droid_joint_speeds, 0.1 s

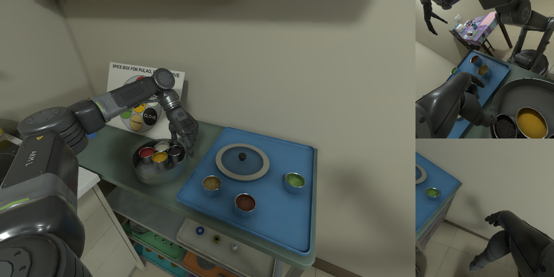R joints 105 58 -71 127 -101 96 -114, 405 -206 233, 0 0 -100, 100 0 0, 96, tips 15 -12 123, 21 106 124, 4 106 125, -13 107 122, -28 104 102. L joints 90 66 -83 74 124 -97 -92, 436 402 96, 0 1 -100, 22 98 1, 51, tips 15 -2 125, 15 -92 126, 6 -43 73, -10 -41 62, -22 -40 56. Torso joints 295. Base. Camera 84 51 500, 65 46 -60, 56 -83 -2

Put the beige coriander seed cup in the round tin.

[0.00, 0.00, 0.00, 0.00, 0.00, 0.00, 0.00, 0.00, 0.000, 0.000, 0.000, 0.000, 0.000, 0.000, 0.000, 0.000, 0.000, 0.000, 0.000, 0.000, 0.000, 0.000, 0.000, -0.08, 0.26, 0.05, 0.82, -0.04, 0.73, 1.03, 0.47, 0.000, 0.000, 0.000, 0.000, 0.000, 0.000, 0.000, 0.000, 0.000, 0.000, 0.000, 0.000, 0.000, 0.000, 0.000, 0.000, 0.000, 0.000, 0.00]
